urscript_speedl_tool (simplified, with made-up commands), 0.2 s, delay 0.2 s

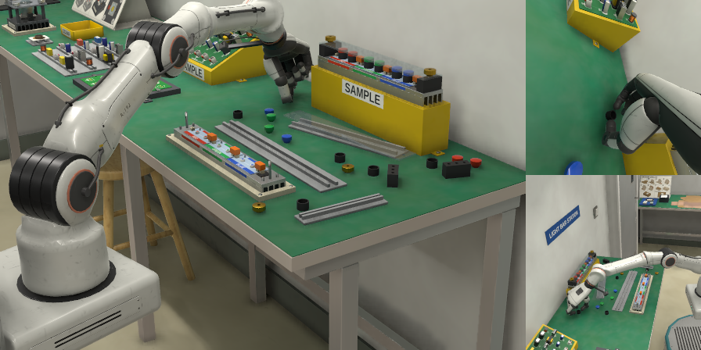R 55 683 2076, 28 96 -2, 14 -2 99, 17, tips 24 40 155, 24 93 157, 9 62 105, -14 57 94, -31 55 85. Base. Camera 688, -1 39 92, 100 3 0

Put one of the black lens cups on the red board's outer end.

speedl(in_tool([0.002, -0.001, 0.006, 0.00, 0.00, 0.00]), a=5)
rq_move(241)
set_thumb([0.000, 0.000, 0.000])
set_index([0.000, -0.011, 0.000])
set_middle([0.000, 0.000, 0.000])
set_ring([0.000, 0.000, 0.000])
set_little([0.000, 0.000, 0.000])
set_base([0.000, 0.000, 0.00])
